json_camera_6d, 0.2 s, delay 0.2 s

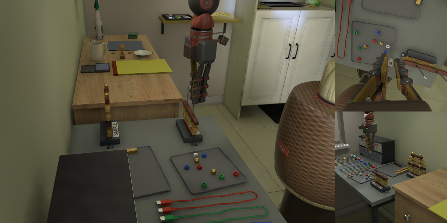R 88 -48 909, -3 89 46, -52 -41 75, 13. Base. Camera 1384, 3 -89 -46
{"arm": {"position": [0.088, -0.048, 0.909], "rotation": [-0.854, 0.220, -0.472, -0.520, -0.407, 0.751], "gripper": 0.013}, "base": [0.000, 0.000, 0.000]}

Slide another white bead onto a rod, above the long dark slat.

{"arm": {"position": [0.094, -0.097, 0.974], "rotation": [-0.967, 0.097, -0.237, -0.254, -0.457, 0.852], "gripper": 0.000}, "base": [0.000, 0.000, 0.000]}
